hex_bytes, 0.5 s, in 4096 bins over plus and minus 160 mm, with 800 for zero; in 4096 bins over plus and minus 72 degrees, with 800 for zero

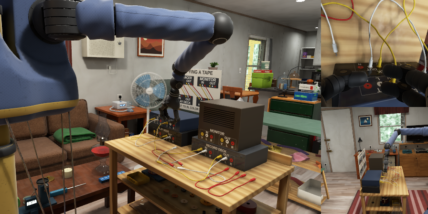R 59 359 1522, -14 93 33, -63 -34 69, 22, tips 0 -23 158, 15 22 160, -15 21 160. Base. Camera 1319, 1 18 98, 100 -3 0

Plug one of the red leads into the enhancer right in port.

83B2A461B89183D7C4DB8800800800800800800800800800800800800
